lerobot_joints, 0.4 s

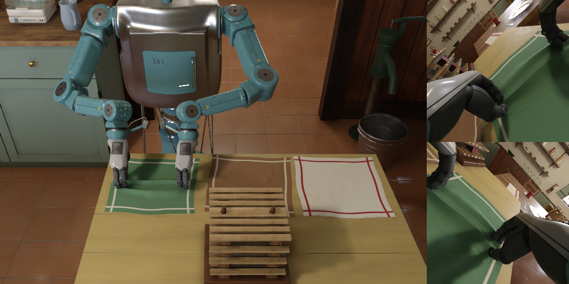R joints 61 23 -54 93 23 -83 52, 608 -120 814, 0 0 -100, 100 -2 0, 18, tips 16 33 123, 21 65 125, 4 67 125. L joints 80 22 -82 88 36 -73 69, 611 70 814, 1 0 -100, -100 2 -1, 15, tips 16 -34 122, 21 -63 124, 4 -65 124. Torso joints 228. Base. Camera 1622 161 1779, -78 0 -62, 0 100 0
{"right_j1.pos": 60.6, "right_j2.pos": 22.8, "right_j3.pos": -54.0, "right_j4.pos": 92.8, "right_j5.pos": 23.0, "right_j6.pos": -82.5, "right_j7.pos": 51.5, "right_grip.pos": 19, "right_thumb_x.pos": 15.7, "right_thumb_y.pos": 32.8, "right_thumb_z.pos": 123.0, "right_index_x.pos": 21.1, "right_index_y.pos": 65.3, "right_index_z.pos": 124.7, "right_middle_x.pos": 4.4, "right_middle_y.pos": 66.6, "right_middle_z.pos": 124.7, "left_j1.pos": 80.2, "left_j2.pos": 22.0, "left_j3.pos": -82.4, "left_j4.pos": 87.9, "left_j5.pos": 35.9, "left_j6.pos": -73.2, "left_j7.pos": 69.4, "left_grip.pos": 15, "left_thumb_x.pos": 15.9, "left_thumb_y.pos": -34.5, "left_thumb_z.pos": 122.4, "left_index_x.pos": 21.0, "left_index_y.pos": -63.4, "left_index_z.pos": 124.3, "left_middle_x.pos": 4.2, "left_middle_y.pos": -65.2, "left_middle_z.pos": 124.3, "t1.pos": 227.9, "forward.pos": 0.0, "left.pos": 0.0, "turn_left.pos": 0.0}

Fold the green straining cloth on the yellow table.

{"right_j1.pos": 60.4, "right_j2.pos": 22.6, "right_j3.pos": -54.2, "right_j4.pos": 92.2, "right_j5.pos": 22.9, "right_j6.pos": -82.2, "right_j7.pos": 51.5, "right_grip.pos": 0, "right_thumb_x.pos": 17.5, "right_thumb_y.pos": 54.3, "right_thumb_z.pos": 115.9, "right_index_x.pos": 20.2, "right_index_y.pos": 50.3, "right_index_z.pos": 119.7, "right_middle_x.pos": 4.4, "right_middle_y.pos": 57.6, "right_middle_z.pos": 121.7, "left_j1.pos": 79.9, "left_j2.pos": 22.0, "left_j3.pos": -82.6, "left_j4.pos": 87.4, "left_j5.pos": 35.9, "left_j6.pos": -73.0, "left_j7.pos": 69.3, "left_grip.pos": 0, "left_thumb_x.pos": 17.7, "left_thumb_y.pos": -51.1, "left_thumb_z.pos": 117.6, "left_index_x.pos": 20.4, "left_index_y.pos": -50.5, "left_index_z.pos": 120.8, "left_middle_x.pos": 4.2, "left_middle_y.pos": -57.2, "left_middle_z.pos": 122.2, "t1.pos": 227.8, "forward.pos": 0.2, "left.pos": 0.2, "turn_left.pos": 0.0}
